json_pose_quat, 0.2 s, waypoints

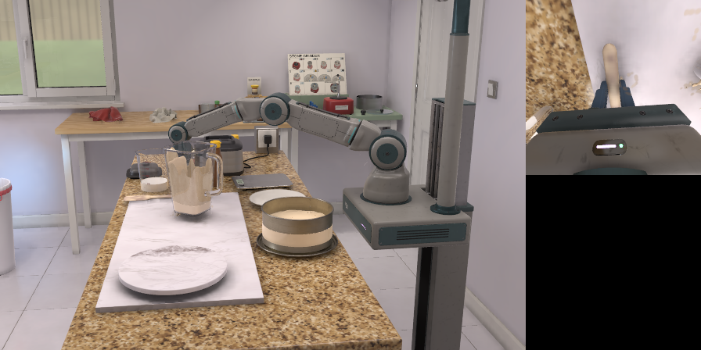R 710 -262 27, -1 -1 -100, 3 100 -1, 20. Base. Camera 697 1782 669, -13 -95 -27, -99 13 -1
{"arm": {"position": [0.710, -0.262, 0.027], "rotation": [0.005, -0.014, -1.000, 0.004], "gripper": 0.020}, "base": [0.000, 0.000, 0.000]}

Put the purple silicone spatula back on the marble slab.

{"arm": {"rotation": [0.004, -0.013, -1.000, 0.004], "gripper": 0.039}}
